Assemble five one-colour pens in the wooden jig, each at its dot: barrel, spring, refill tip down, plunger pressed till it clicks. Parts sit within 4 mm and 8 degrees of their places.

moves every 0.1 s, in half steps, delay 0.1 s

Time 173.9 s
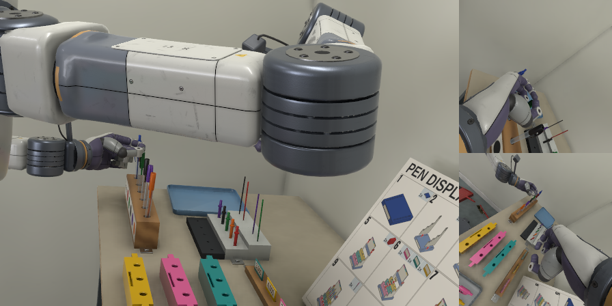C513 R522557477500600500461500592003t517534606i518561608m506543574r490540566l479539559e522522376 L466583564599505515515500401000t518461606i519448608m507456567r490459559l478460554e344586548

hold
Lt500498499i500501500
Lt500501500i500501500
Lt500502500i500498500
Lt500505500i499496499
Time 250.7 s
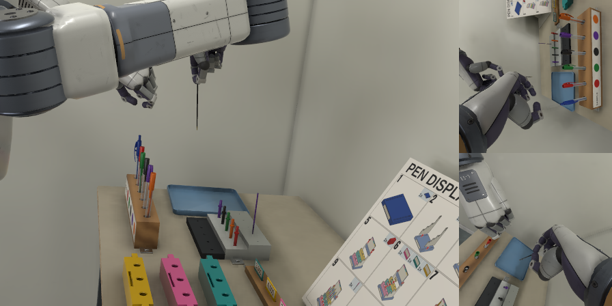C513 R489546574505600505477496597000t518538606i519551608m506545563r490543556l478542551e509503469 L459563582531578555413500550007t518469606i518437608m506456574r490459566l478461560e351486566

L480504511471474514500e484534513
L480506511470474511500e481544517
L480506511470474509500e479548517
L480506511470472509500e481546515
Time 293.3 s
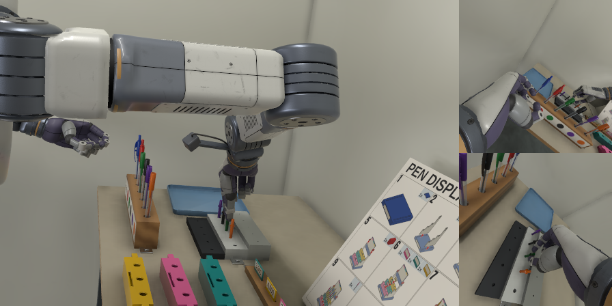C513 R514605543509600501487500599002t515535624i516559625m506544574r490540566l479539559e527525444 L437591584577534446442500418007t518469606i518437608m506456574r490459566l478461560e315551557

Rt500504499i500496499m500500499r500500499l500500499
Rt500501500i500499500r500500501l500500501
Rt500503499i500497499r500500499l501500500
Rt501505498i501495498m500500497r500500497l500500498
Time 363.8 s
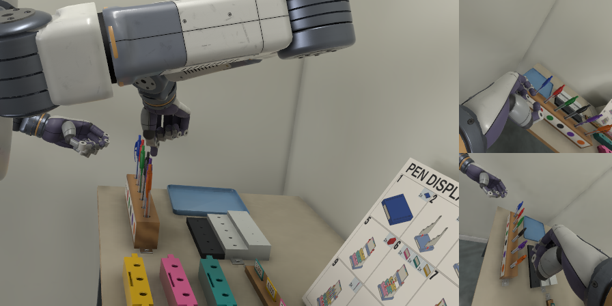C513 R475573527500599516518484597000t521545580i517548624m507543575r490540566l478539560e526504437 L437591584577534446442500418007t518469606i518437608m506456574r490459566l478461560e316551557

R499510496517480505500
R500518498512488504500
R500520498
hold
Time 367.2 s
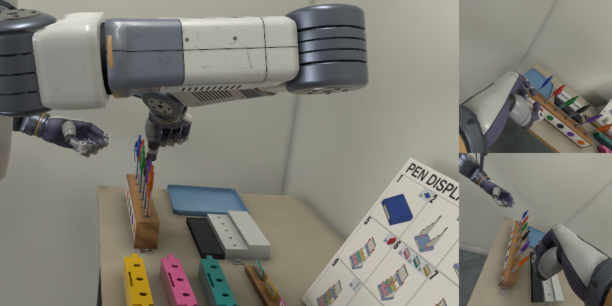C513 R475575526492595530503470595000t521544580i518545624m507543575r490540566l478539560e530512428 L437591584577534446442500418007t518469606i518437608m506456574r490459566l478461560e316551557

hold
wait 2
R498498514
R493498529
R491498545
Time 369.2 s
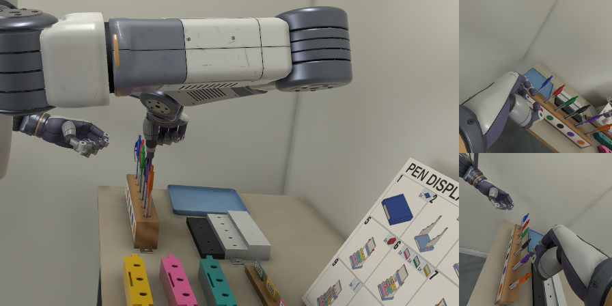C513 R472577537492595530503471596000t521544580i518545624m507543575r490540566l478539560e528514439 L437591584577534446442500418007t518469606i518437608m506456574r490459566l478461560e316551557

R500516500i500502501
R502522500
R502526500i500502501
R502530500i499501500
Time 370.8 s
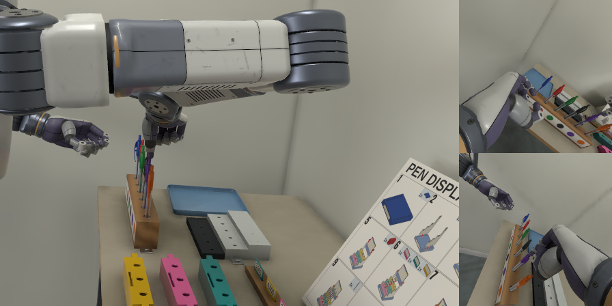C513 R472578538492595530503471596000t521544580i517547624m507543575r490540566l478539560e528514441 L437591584577534446442500418007t518469606i518437608m506456574r490459566l478461560e316551557

R499484504
R497482516
R493490529
R491496543
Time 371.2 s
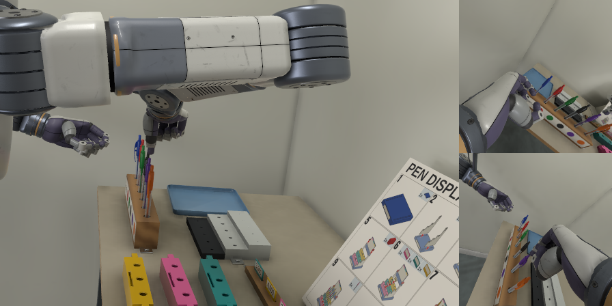C513 R472576539493595530503471596000t521544580i517547624m507543575r490540566l478539560e527513441 L437591584577534446442500418007t518469606i518437608m506456574r490459566l478461560e316551557

R492502545e483496542
R493504541e484494538
R495506528e490500525
R498504514
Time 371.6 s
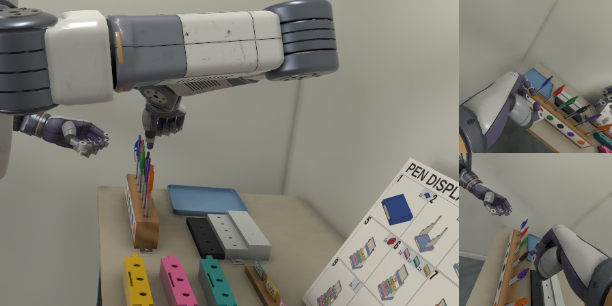C513 R470575548492595529503471596000t521544580i517548624m507543575r490540566l478539560e524511449 L437591584577534446442500418007t518469606i518437608m506456574r490459566l478461560e316551557

hold
R500500500
hold
hold
R498502500
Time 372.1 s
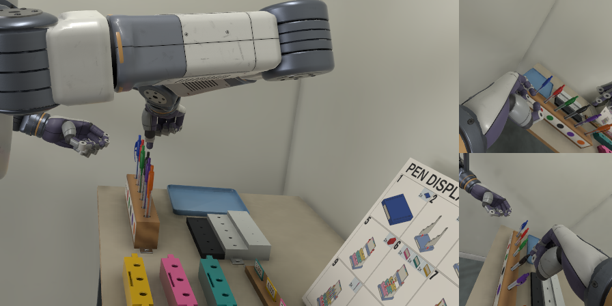C513 R470576550493595529503471596000t521544580i517548624m507543575r490540566l478539560e523512450 L437591584577534446442500418007t518469606i518437608m506456574r490459566l478461560e316551557

R498506500
R498510500
R500512502
R500512502
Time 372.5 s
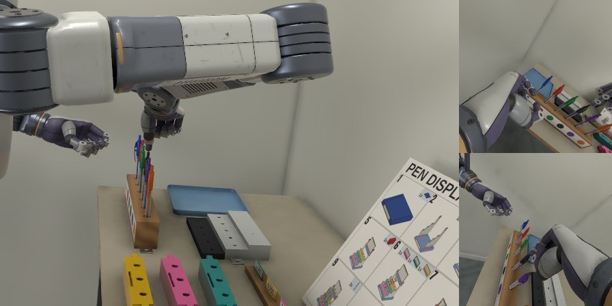C513 R470577549492595529503471596000t521544580i517548624m507543575r490540566l478539560e523513451 L437591584577534446442500418007t518469606i518437608m506456574r490459566l478461560e316551557

R500514500i499503501
R500518498
R502522500
R502526500i500501501
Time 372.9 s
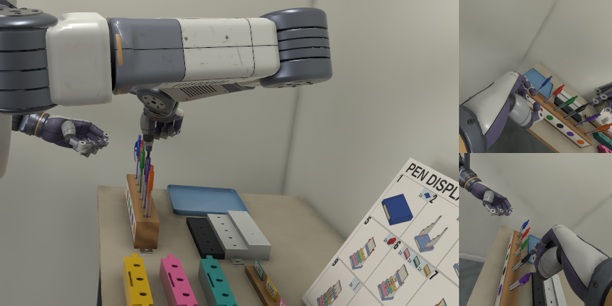C513 R469578550492595531503469595000t521544580i517551625m507543575r490540566l478539560e524515451 L437591583577534446442500418007t518469606i518437608m506456574r490459566l478461560e316551557

R502530500
R502502502498500500500i500498499
R504500501i501494498
Ri501494498
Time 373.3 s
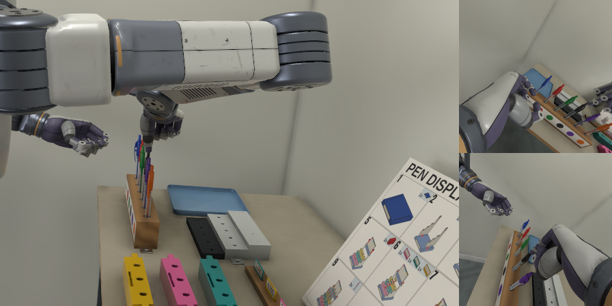C513 R469578550492595531503469595000t521544580i517549625m507543575r490540566l478539560e524516451 L437591583577534446442500418007t518469606i518437608m506456574r490459566l478461560e316551557

Ri500501500
R498502498i500501500
hold
hold
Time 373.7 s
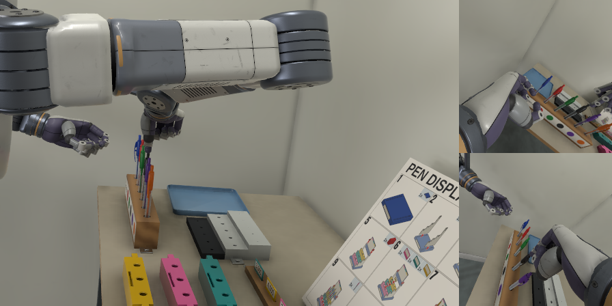C513 R469578550493595530503470595000t521544580i518546624m507543575r490540566l478539560e524515451 L437591583577534446442500418007t518469606i518437608m506456574r490459566l478461560e316551557

R498500502498502500500
R495500505
Ri499502501
R499498504
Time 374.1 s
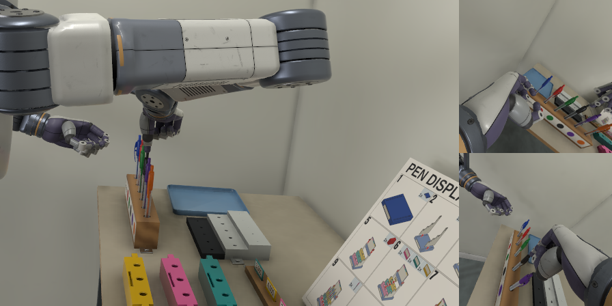C513 R469578550493595530503470595000t521544580i518545624m507543575r490540566l478539560e523515452 L437591584577534446442500418007t518469606i518437608m506456574r490459566l478461560e316551557

R502492500
R502486500i499503501
R496484510i500502501
R492486523i500501500
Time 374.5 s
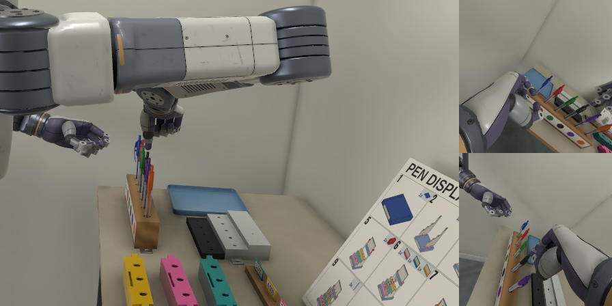C513 R469576551493595530504471595000t521544580i517548625m507543575r490540566l478539560e523514452 L437591584577534446442500418007t518469606i518437608m506456574r490459566l478461560e316551557

R488492538
R488498549e477490539
R487504544
R488506535
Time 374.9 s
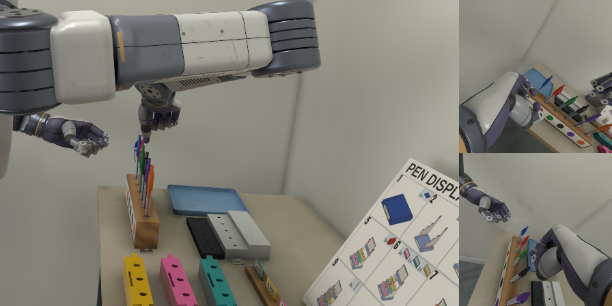C513 R467575557493595529503471596000t521544580i517548624m507543575r490540566l478539560e520512457 L437591584577534446442500418007t518469606i518437608m506456574r490459566l478461560e316551557

R493506519
hold
hold
hold
hold
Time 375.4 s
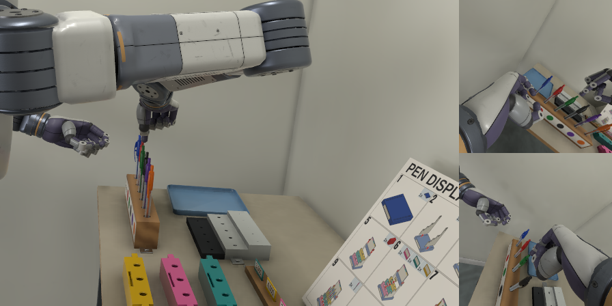C513 R466576562493595530503471596000t521544580i517548624m507543575r490540566l478539560e517512461 L437591584577534446442500418007t518469606i518437608m506456574r490459566l478461560e316551557

R500502500
R500506500
R502510498
R502512498
R500512500
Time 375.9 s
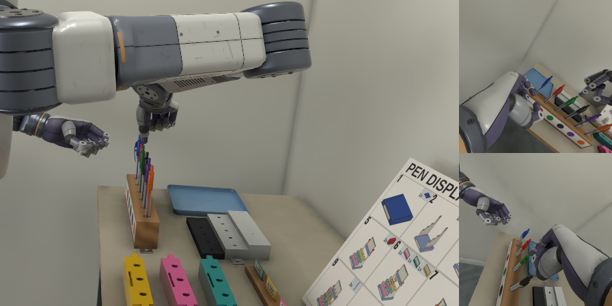C513 R466577562493595530503471595000t521544580i517548624m507543575r490540566l478539560e518513461 L437591584577534446442500418007t518469606i518437608m506456574r490459566l478461560e316551557

R500512500
R500516500i499503501
R502520500
R502526500
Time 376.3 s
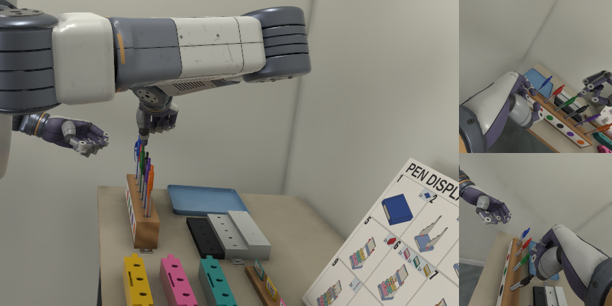C513 R466578562493595530503470595000t521544580i517549625m507543575r490540566l478539560e518515461 L437591583577534446442500418007t518469606i518437608m506456574r490459566l478461560e316551557

R502530500
R502532500
R502502500i500497499
R502502502496500501500i501495499
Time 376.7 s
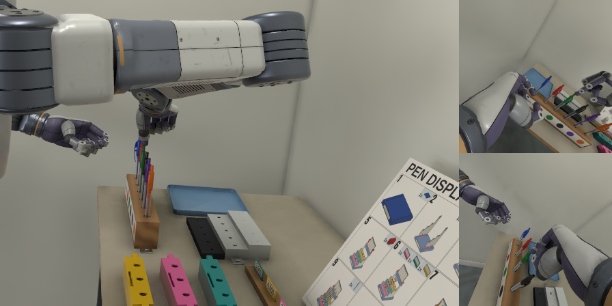C513 R466578562493595532503469595000t521544580i516554626m507543575r490540566l478539560e518516461 L437591583577534446442500418007t518469606i518437608m506456574r490459566l478461560e316551557

R501502504i501494498
hold
Ri501496499
Ri501495499
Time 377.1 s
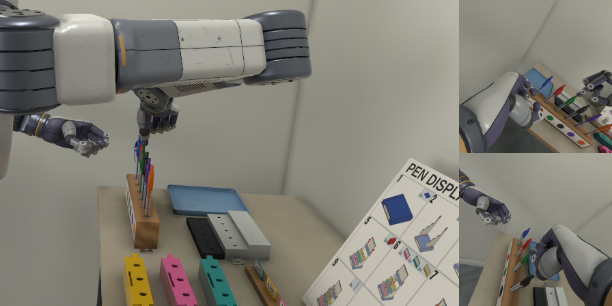C513 R466578562492595530503470595000t521544580i517549625m507543575r490540566l478539560e518516461 L437591584577534446442500418007t518469606i518437608m506456574r490459566l478461560e316551557

R502502502498500500500i501494498
R503502505i500497499
R503502505
hold
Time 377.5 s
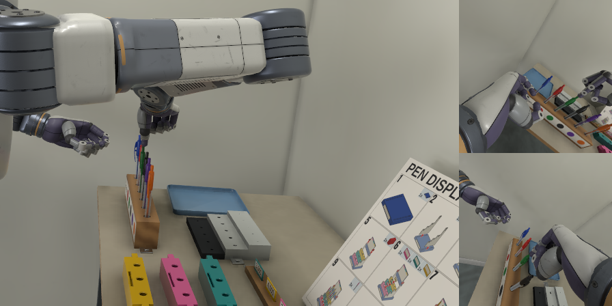C513 R466578562492595530503470595000t521544580i518545624m507543575r490540566l478539560e518515461 L437591584577534446442500418007t518469606i518437608m506456574r490459566l478461560e316551557

R502496500i500501500
R500488500
R499484508
R497484520
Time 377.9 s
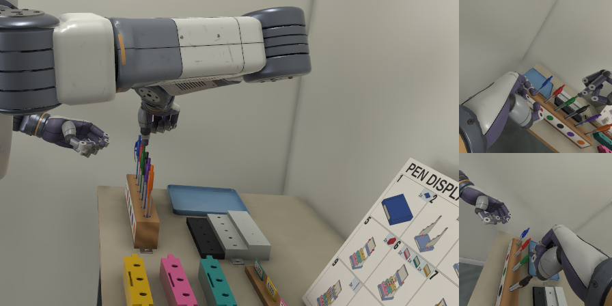C513 R466577562492595529503471596000t521544580i518545624m507543575r490540566l478539560e518514461 L437591584577534446442500418007t518469606i518437608m506456574r490459566l478461560e316551557

R492490533
R486494546e471492538
R486500550e469494539
R489506543
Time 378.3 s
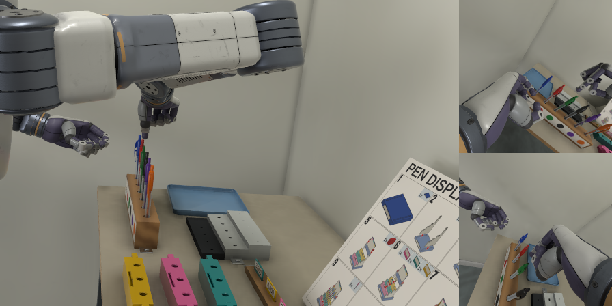C513 R465575568492595529503471596000t521544580i518545623m507543575r490540566l478539560e514513466 L437591584577534446442500418007t518469606i518437608m506456574r490459566l478461560e316551557

R495508530
hold
hold
hold
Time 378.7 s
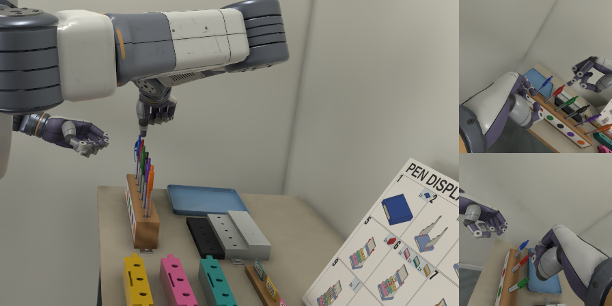C513 R463576575492595529503471596000t521544580i518545623m507543575r490540566l478539560e510513471 L437591584577534446442500418007t518469606i518437608m506456574r490459566l478461560e316551557

hold
hold
R500502500
R500508500
R500512502
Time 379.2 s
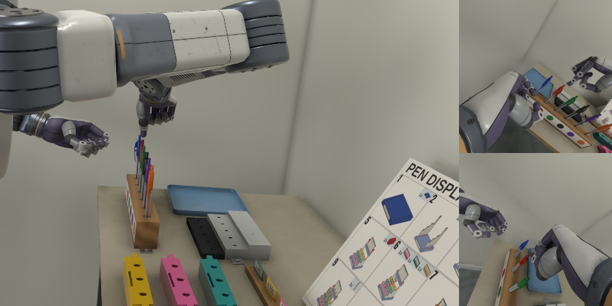C513 R463576575492595530503471596000t521544580i518545623m507543575r490540566l478539560e510513471 L437591584577534446442500418007t518469606i518437608m506456574r490459566l478461560e316551557

R500514502
R500512502
R500512500
R500516498
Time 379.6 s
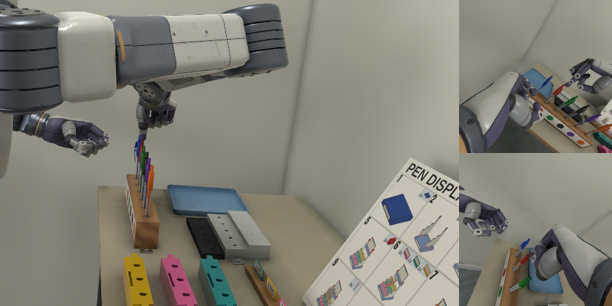C513 R463578575492595530503471595000t521544580i518545624m507543575r490540566l478539560e510515471 L437591584577534446442500418007t518469606i518437608m506456574r490459566l478461560e316551557

R500522498
R502526500
R502530500
R502534500
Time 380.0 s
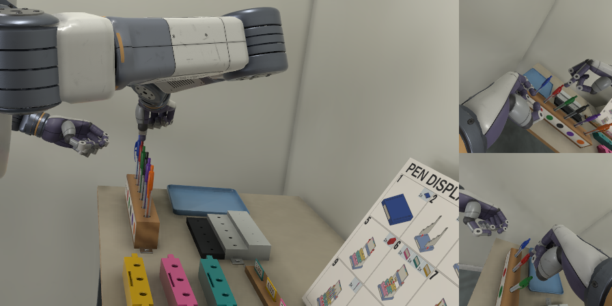C513 R463578575492595531503469595000t521544580i518546624m507543575r490540566l478539560e511516471 L437591583577534446442500418007t518469606i518437608m506456574r490459566l478461560e316551557

R502502500498500500500
hold
hold
hold
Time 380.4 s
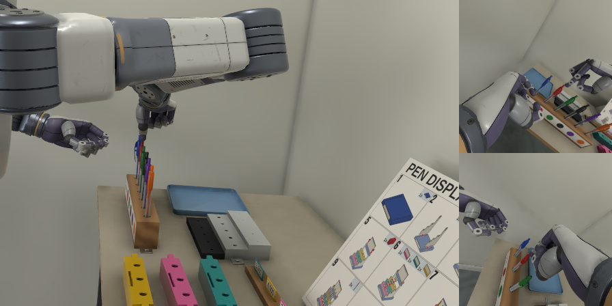C513 R464578575492595531503470595000t521544580i518545624m507543575r490540566l478539560e511516471 L437591583577534446442500418007t518469606i518437608m506456574r490459566l478461560e316551557

hold
hold
R500496500498500500500
R500488500
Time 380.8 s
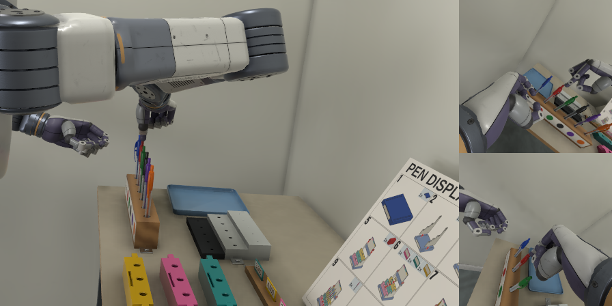C513 R463578575492595531503470595000t521544580i518545624m507543575r490540566l478539560e511516471 L437591583577534446442500418007t518469606i518437608m506456574r490459566l478461560e316551557

R498486500
R500488500i500501500
R500494500
hold
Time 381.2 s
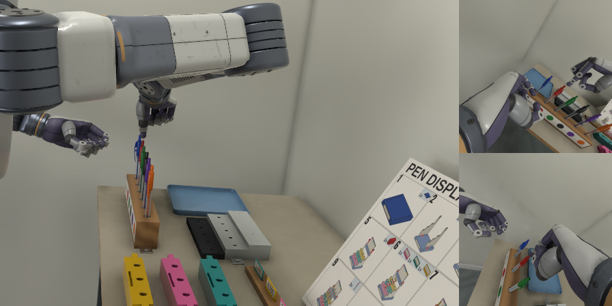C513 R463576575493595530503471596000t521544580i518545624m507543575r490540566l478539560e511514471 L437591584577534446442500418007t518469606i518437608m506456574r490459566l478461560e316551557

hold
hold
hold
R502492486
R505486470
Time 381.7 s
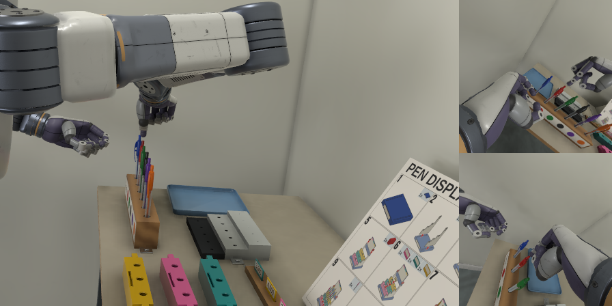C513 R463576575492595530503471595000t521544580i518545624m507543575r490540566l478539560e511514471 L437591584577534446442500418007t518469606i518437608m506456574r490459566l478461560e316551557

R510486449e526486464
R511498435e534488451
R511512445e529504460
R506520466
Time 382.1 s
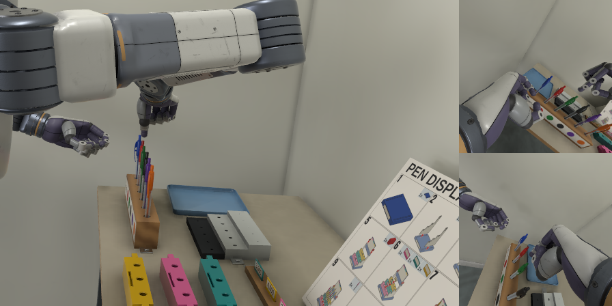C513 R465574564493595530503470595000t521544580i518545624m507543575r490540566l478539560e516512464 L437591584577534445442500418007t518469606i518437608m506456574r490459566l478461560e316551557

R502518488
hold
hold
hold
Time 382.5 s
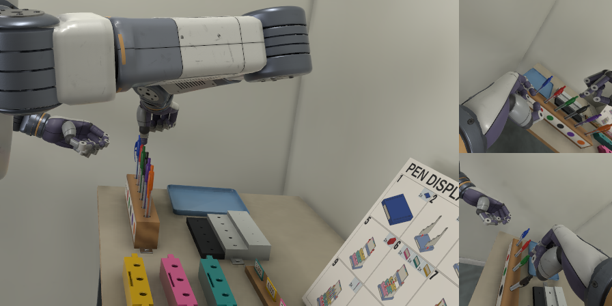C513 R466577562492595530503470595000t521544580i518545624m507543575r490540566l478539560e518514461 L437591584577534446442500418007t518469606i518437608m506456574r490459566l478461560e316551557

hold
R500504502
R500506502
R500508500
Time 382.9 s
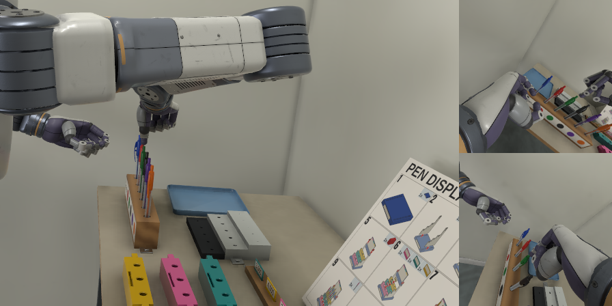C513 R466577562492595530503470595000t521544580i518545624m507543575r490540566l478539560e518514461 L437591584577534446442500418007t518469606i518437608m506456574r490459566l478461560e316551557

R500506500
R500508500
R500508500
R500500500
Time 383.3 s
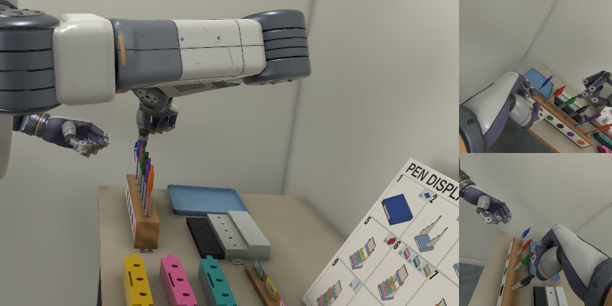C513 R465578562492595530503470595000t521544580i518545623m507543575r490540566l478539560e518516461 L437591584577534446442500418007t518469606i518437608m506456574r490459566l478461560e316551557

hold
Ri499502501
Ri499501500
Ri499503501
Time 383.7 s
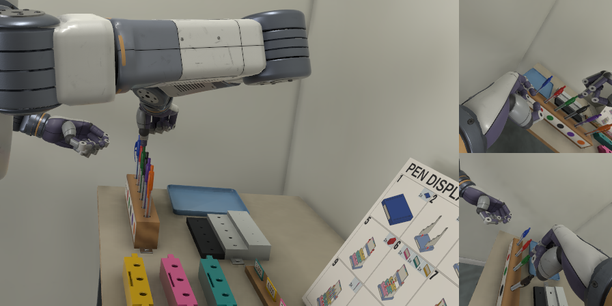C513 R466578562492595530503470595000t521544580i518545624m507543575r490540566l478539560e518516461 L437591584577534446442500418007t518469606i518437608m506456574r490459566l478461560e316551557

Ri499503501
hold
Ri499503501
R502502502
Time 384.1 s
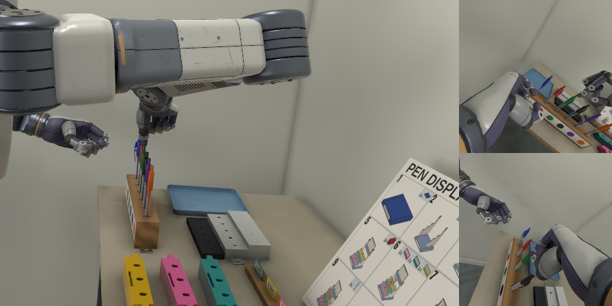C513 R466578562492595530503470595000t521544580i517548625m507543575r490540566l478539560e518515461 L437591584577534446442500418007t518469606i518437608m506456574r490459566l478461560e316551557

R503502505
R503502505
R503502505
hold
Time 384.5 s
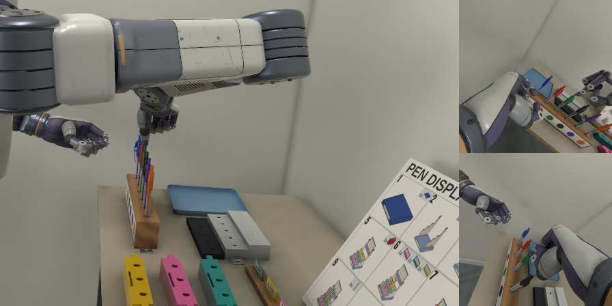C513 R466578562492595530503470595000t521544580i517549625m507543575r490540566l478539560e518515462 L437591584577534446442500418007t518469606i518437608m506456574r490459566l478461560e316551557

R502498502
R500494500i500499500
R500488500
R500482500
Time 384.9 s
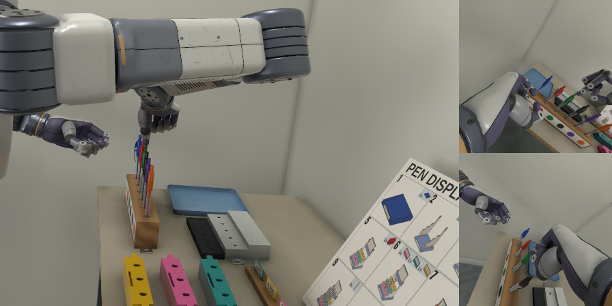C513 R466577563492595530503471596000t521544580i517549625m507543575r490540566l478539560e518515462 L437591584577534446442500418007t518469606i518437608m506456574r490459566l478461560e316551557

R500484500i500499500
R500492500
hold
hold
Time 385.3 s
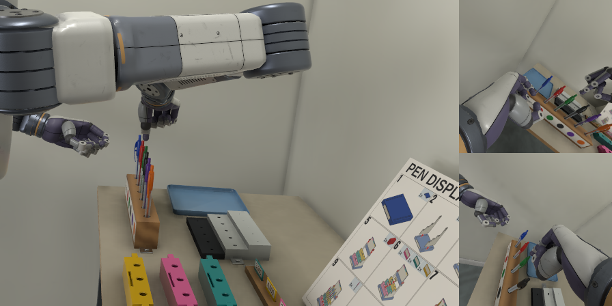C513 R466575563492595530503470595000t521544580i517547624m507543575r490540566l478539560e518513461 L437591584577534446442500418007t518469606i518437608m506456574r490459566l478461560e316551557

hold
hold
hold
hold
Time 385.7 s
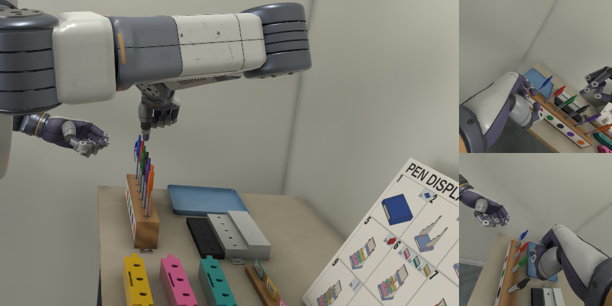C513 R466575563492595530503470595000t521544580i517547624m507543575r490540566l478539560e518513461 L437591584577534446442500418007t518469606i518437608m506456574r490459566l478461560e316551557

hold
R500482500 L488490500t500502500i500498499
R499460496 L476480498t499513501i498486500
R495436481e499446482 L466474498t498517503i497483502
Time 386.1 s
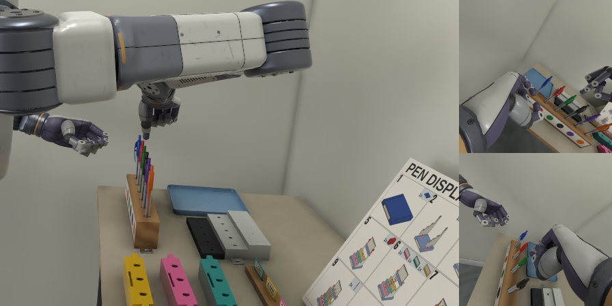C513 R466573563492595530503470595000t521544580i517547624m507543575r490540566l478539560e518513461 L436590584577534446442500418009t518470606i518436608m506456574r490459566l478461560e315550557

R488426460 L464474498t498514503
R482428436 L464472498i499494502
R477438421 L466472498
R475448417e513458445 L470474499
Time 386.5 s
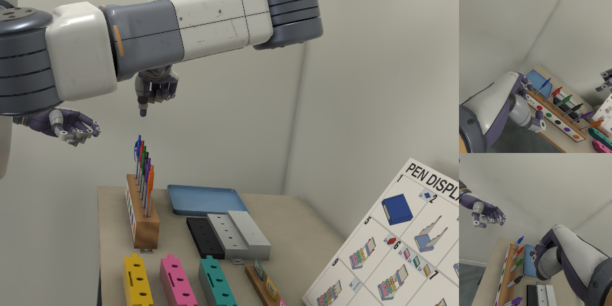C513 R464559554493595530503470595000t521544580i517547624m507543575r490540566l478539560e519502455 L429584583577534446442500418033t516486609i515420610m506456574r490459566l478461560e310545554

R478454423498500502500e509458449 L474480500
R482464440 L484488499
R488476460
R495490481
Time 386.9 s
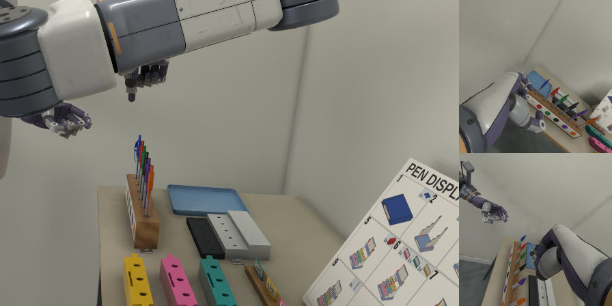C513 R460551541492595530504470595000t521544580i517547624m507543575r490540566l478539560e521495445 L425581583577534446442500418033t515486609i515420611m506456574r490459566l478461560e306542551

R499496494
hold
hold
hold
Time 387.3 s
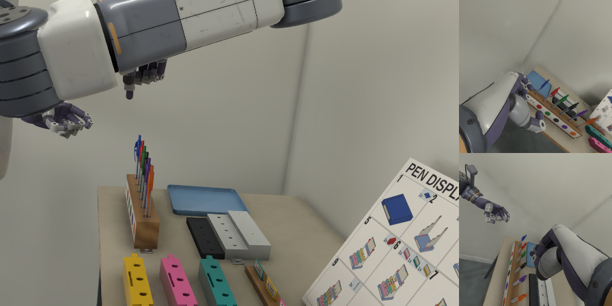C513 R459550538492595529504471596000t521544580i517547624m507543575r490540566l478539560e521494443 L425581583577534446442500418033t515486609i515420611m506456574r490459566l478461560e306542551

hold
Ri500502501
Rt499500508i499510503m499500504r500500501
Rt498492529i499524505m499503520r500498513l500498505
Rt496468542i501543502m498524541r499507537l500501526
